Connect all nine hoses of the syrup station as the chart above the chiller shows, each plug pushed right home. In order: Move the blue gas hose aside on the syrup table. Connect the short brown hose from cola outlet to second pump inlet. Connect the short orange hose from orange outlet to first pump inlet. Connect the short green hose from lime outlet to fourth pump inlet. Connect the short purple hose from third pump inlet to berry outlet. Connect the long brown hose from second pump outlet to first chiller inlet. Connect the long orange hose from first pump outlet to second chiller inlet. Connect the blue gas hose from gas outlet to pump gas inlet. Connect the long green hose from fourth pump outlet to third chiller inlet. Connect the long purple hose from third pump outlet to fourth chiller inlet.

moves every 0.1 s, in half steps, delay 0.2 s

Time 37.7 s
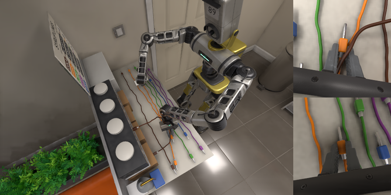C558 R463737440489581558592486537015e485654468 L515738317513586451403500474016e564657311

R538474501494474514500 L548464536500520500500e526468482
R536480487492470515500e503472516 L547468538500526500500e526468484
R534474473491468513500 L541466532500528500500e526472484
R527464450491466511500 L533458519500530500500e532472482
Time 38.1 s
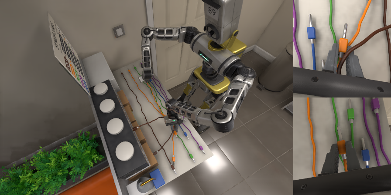C558 R470730441475581552586494550015e485649474 L523731322507586450401499485016e568652308

R522456433492466509500 L527450513500532500500e537466483
R515446418492466509500 L515440500499534502500
R513444411492466507500 L510438491499534502500
R512442409492466507500 L505432488499534504500
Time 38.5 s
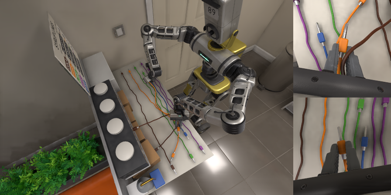C558 R475720426455581536568506573015e486641469 L527719324493587451400497509015e577643303

R514442408492466507500 L500430485499534504500
R514446406489466505500 L495434483499532504500
R513454404489466505500 L488438481499532504500e555478488
R513466404489464505500 L480440475500532506500e553482490
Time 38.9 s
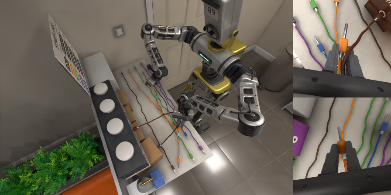C558 R477708406444581518547514587015e488635459 L526706319480587455405495532015e590638299

R513476404489464505500 L475444472500530506500e548486492
R513488404489466503500 L468448470502530506500
R512500402488464502500 L461454466502530506500
R512512402488464502500 L457458463502530506500
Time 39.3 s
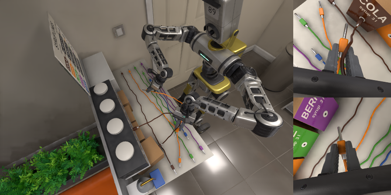C558 R480703385439579496523522595015e490633450 L521696314468587462415491552015e600636297

R515522404488464502500 L455460461502530506500
R515534404488464502500 L451458461502532508500
R513544404487464500500 L446460460502532508500
R513552404489466497500e510542457 L446464458502530508500
